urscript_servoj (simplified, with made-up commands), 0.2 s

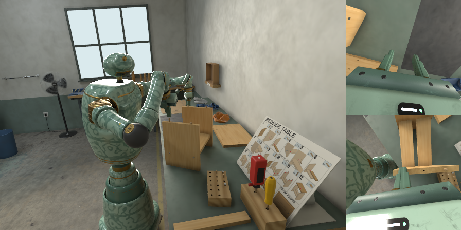R joints 88 42 -49 127 145 -120 -137, 376 -112 1125, 5 42 -91, 99 -13 0, 0. L joints 93 73 -76 113 135 -123 98, 427 373 1012, -1 -1 -100, -28 96 0, 50. Torso joints 301. Base. Camera 575 -1039 1443, -18 93 -32, 98 17 -7
right: servoj([1.5416, 0.7407, -0.8478, 2.2082, 2.5317, -2.0919, -2.3833])
right: rq_move(255)
left: servoj([1.6297, 1.2809, -1.3299, 1.9720, 2.3596, -2.1406, 1.7188])
left: rq_move(139)
set_torso([0.301])
set_base([0.000, 0.000, 0.0000])

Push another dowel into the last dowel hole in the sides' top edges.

right: servoj([1.5031, 0.7422, -0.8458, 2.2244, 2.4953, -2.0831, -2.3933])
left: servoj([1.6293, 1.2805, -1.3299, 1.9709, 2.3594, -2.1405, 1.7181])
set_base([0.000, 0.000, -0.0002])
